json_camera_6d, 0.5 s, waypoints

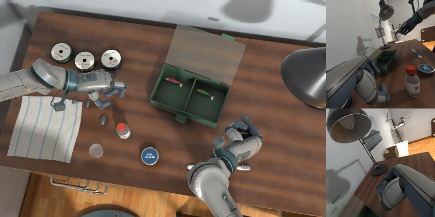R 210 28 856, 3 -70 71, 99 10 6, 0, tips 22 45 80, 18 50 119, 6 36 86, -9 32 78, -20 32 71. L -138 -22 967, 42 52 74, -86 48 15, 13, tips 17 -25 104, 18 -70 105, 6 -36 86, -9 -31 78, -18 -32 70. Camera 1721, -1 -30 -95
{"right": {"position": [0.210, 0.028, 0.856], "rotation": [0.113, -0.706, -0.699, 0.993, 0.100, 0.059], "gripper": 0.000, "thumb": [0.022, 0.045, 0.080], "index": [0.018, 0.050, 0.119], "middle": [0.006, 0.036, 0.086], "ring": [-0.009, 0.032, 0.078], "little": [-0.020, 0.032, 0.071]}, "left": {"position": [-0.138, -0.022, 0.967], "rotation": [0.278, 0.703, -0.655, -0.863, 0.482, 0.150], "gripper": 0.013, "thumb": [0.017, -0.025, 0.104], "index": [0.018, -0.070, 0.105], "middle": [0.006, -0.036, 0.086], "ring": [-0.009, -0.031, 0.078], "little": [-0.018, -0.032, 0.070]}}

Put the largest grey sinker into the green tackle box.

{"right": {"position": [0.211, 0.029, 0.856], "rotation": [0.115, -0.706, -0.699, 0.993, 0.102, 0.061], "gripper": 0.000, "thumb": [0.021, 0.045, 0.080], "index": [0.018, 0.049, 0.119], "middle": [0.006, 0.036, 0.087], "ring": [-0.009, 0.031, 0.078], "little": [-0.019, 0.032, 0.071]}, "left": {"position": [-0.179, 0.000, 0.972], "rotation": [0.031, 0.889, -0.457, -0.998, 0.056, 0.041], "gripper": 0.016, "thumb": [0.017, -0.024, 0.104], "index": [0.017, -0.072, 0.105], "middle": [0.006, -0.037, 0.087], "ring": [-0.009, -0.031, 0.078], "little": [-0.018, -0.032, 0.071]}}
